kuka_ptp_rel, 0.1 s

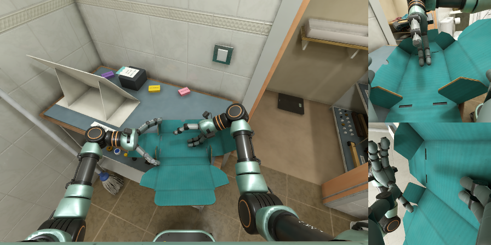R joints 20 -6 82 53 -100 97, 500 0 71, -8 84 -54, 5 -53 -84, 89, tips 0 -54 145, 12 53 147, -12 53 147. L joints 8 13 84 93 -88 -9, 473 97 93, 6 -98 -17, -98 -2 -21, 126, tips 0 90 135, 12 -88 138, -12 -88 138. Torso joints 742. Base. Head 0 52. Camera 122 1 657, 62 0 -79, 0 -100 0

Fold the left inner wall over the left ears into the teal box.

R: GRIP(116.4)
L: SET_thumb({thumb_x 0.0, thumb_y 4.1, thumb_z -2.4})
L: SET_index({index_x 0.0, index_y -4.2, index_z -2.5})
L: SET_middle({middle_x 0.0, middle_y -3.6, middle_z -1.6})
